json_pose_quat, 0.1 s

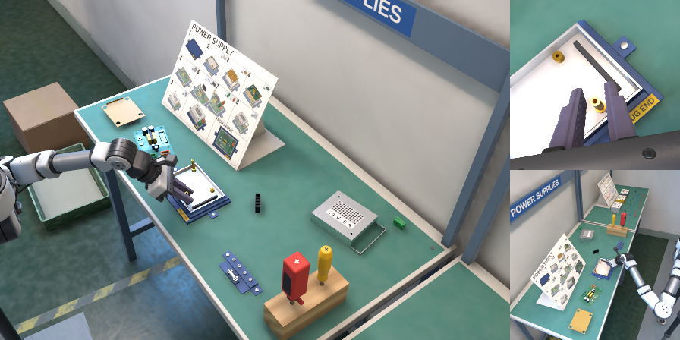R 695 65 41, 61 -27 -74, -40 -92 0, 20. Base. Camera 373 -879 1094, 35 62 -70, 87 -49 0
{"arm": {"position": [0.695, 0.065, 0.041], "rotation": [0.073, 0.913, -0.192, 0.352], "gripper": 0.020}, "base": [0.000, 0.000, 0.000]}

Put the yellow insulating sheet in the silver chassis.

{"arm": {"position": [0.691, 0.066, 0.045], "rotation": [0.073, 0.913, -0.192, 0.351]}}
